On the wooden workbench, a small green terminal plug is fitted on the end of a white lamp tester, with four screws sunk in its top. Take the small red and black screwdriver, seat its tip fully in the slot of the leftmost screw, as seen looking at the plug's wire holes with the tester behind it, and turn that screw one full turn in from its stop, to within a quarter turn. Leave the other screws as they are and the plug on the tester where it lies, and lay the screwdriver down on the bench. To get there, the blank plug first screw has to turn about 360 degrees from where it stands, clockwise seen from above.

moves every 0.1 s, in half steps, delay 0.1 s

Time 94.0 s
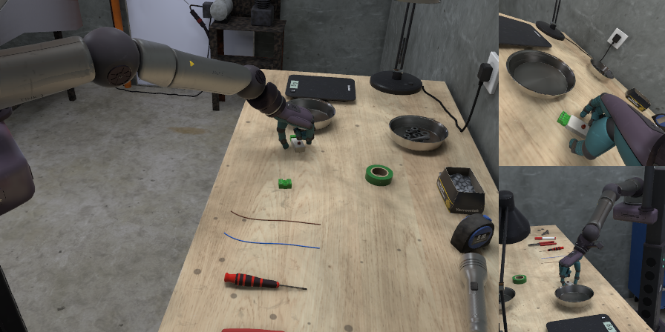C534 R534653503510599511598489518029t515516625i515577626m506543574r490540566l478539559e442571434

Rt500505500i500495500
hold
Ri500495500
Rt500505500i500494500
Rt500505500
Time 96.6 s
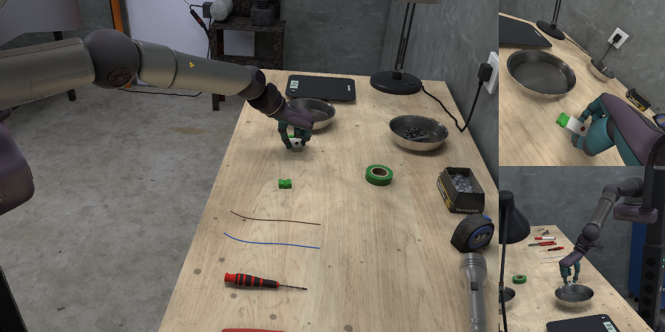C534 R534653503509599511598489518013t515525624i516561626m506544564r490541557l478541552e442571434

R499498494500476500500m500501499r500502499l500501499
R499498494502468499500
R499498494502462499500
R500498491502460499500
R501498493500458500500
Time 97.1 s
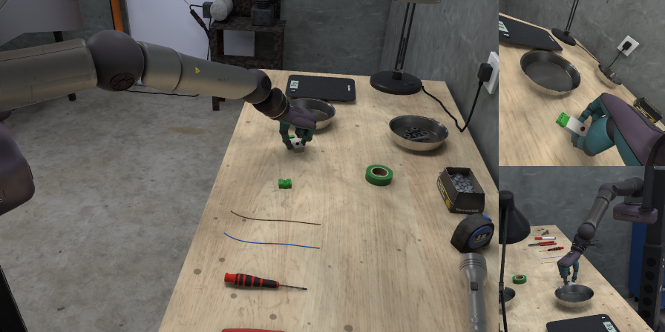C534 R534653503507599512593489535013t515525624i516562626m506546563r490543556l478542550e445570429

R501498493500458500500
R501498493500456500500
R501498493501456497500
R501496493501458497500
R500496491501462497500
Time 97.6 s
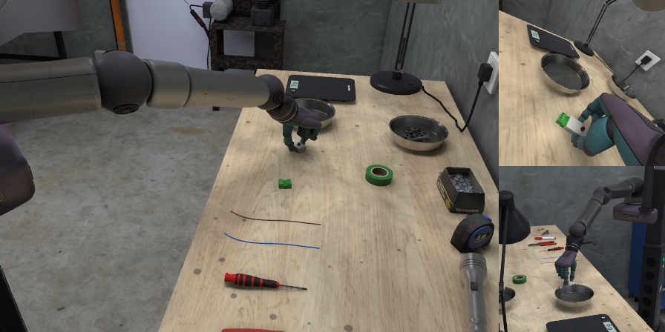C534 R534653502503599513579489560013t515525624i516562626m506546563r490543556l478542550e449576421

R501496493502468499500
R497498495500474500500
R495500496
hold
R495500496
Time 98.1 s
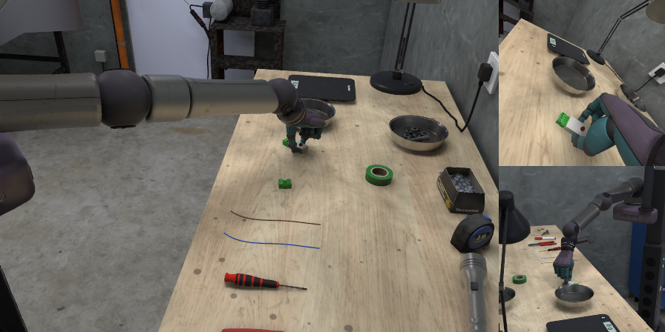C534 R535653501501599514567489573013t515525624i516562626m506546563r490543556l478542550e448584422

hold
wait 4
Rt501506499i501494498
Rt500499500i500499500
Rt500498500i500502500
Rt500495500i500504500
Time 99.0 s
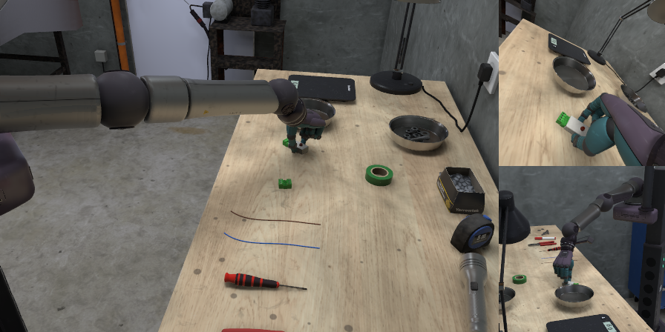C534 R535653501501599514567489574015t515525624i516563626m506546563r490543556l478542550e447585423

Rt500489500i500513499m500500502r500499502l500499501
Rt500481500i500521499m500498507r500496504l501497503
Rt499480500i499515500m500498507r500499505l500498504
Rt499482499i499507500m500499508r500499504l501498506
Rt500487499r500500506
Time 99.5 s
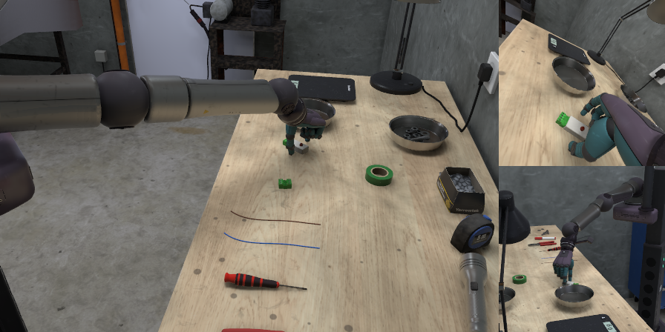C534 R535653501501599514567489574038t515510624i515582625m506544569r490541560l478540554e447585423

Ri500499500m500500504l501500504
R494502497502500499500t500495500r500500504
Rt500497500l500500502
Rt501499500
Rt501500500
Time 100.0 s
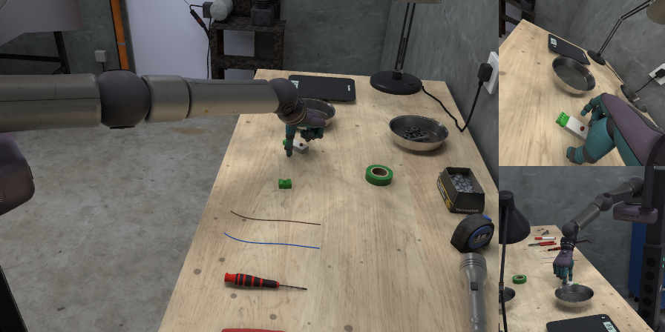C534 R535653501501599514567489574044t515503624i515581625m506544574r490541566l479539559e447585423

Rt500501500
Rt500502500
Rt500502501
Rt500503501
Rt500504501
Rt500505500
Rt500506500
hold
Rt500506500
hold
Rt501506500
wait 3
R496496500t500504500
R495484498t500503500
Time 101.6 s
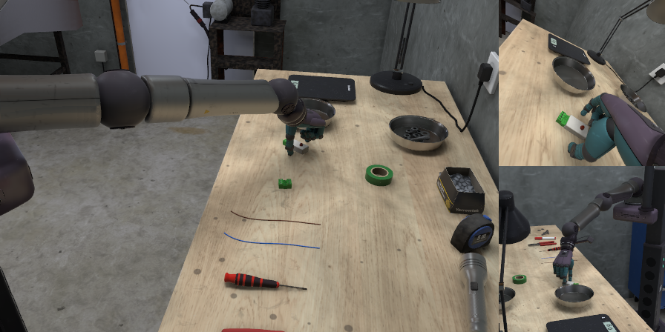C534 R535653501501599514567489574038t515510624i515581625m506544574r490541566l478539560e447585422

R493462495
R489436488
R477418478e534412423
R459410465
R441410456t500490500i500510500
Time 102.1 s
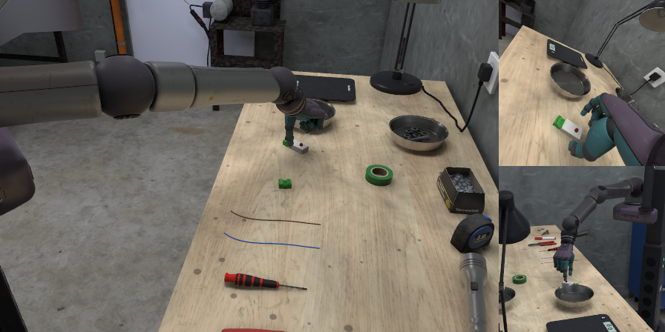C534 R534644499501599514567489574035t515513624i515581625m506544574r490541566l478539560e451576415

R423410448t500478500i500521499
R414416443t500476499i500522498
R409420444
R418430446
R432442457i500502500
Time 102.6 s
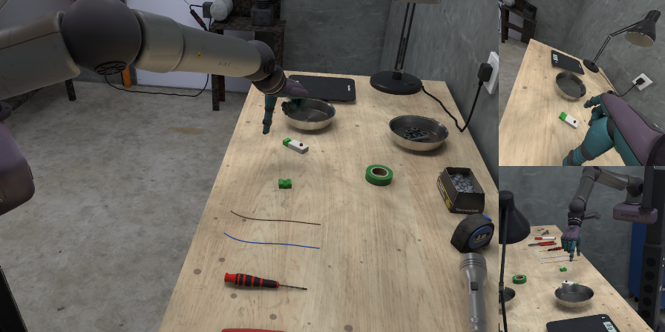C534 R520628490502599515567488573071t515489623i515605624m506544574r490541566l478539560e453549396

R449458468
R468476483
hold
hold
hold
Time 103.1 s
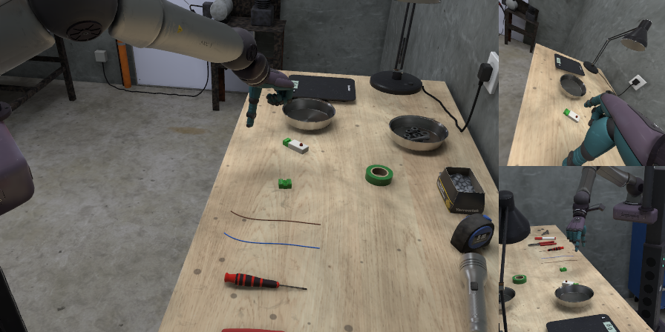C534 R513621485501599515567488574072t515488623i515606624m506544574r490541566l478539560e449535390

hold
hold
hold
hold
R496498502
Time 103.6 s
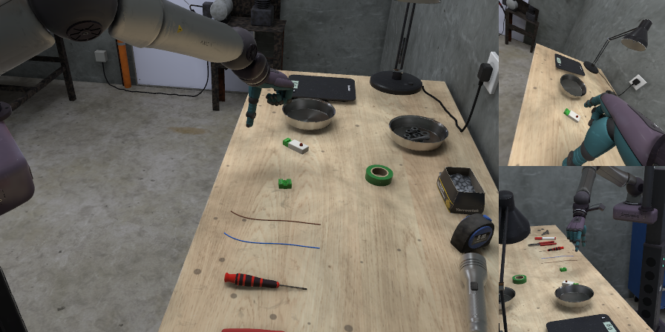C534 R513621485501599514567489574072t515488623i515606624m506544574r490541566l478539560e449535390

hold
hold
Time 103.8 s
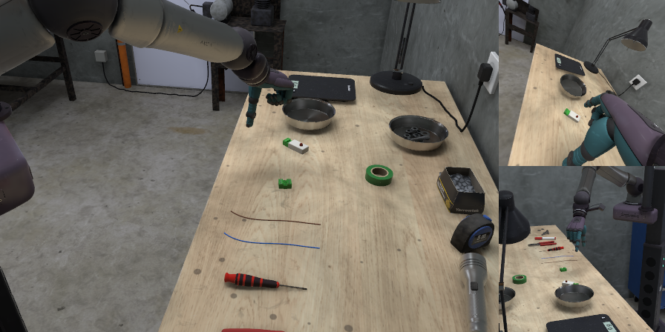C534 R513621485501599514567489574072t515488623i515606624m506544574r490541566l478539560e449535390

hold
hold
hold
hold
hold
hold
R497498499
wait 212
done
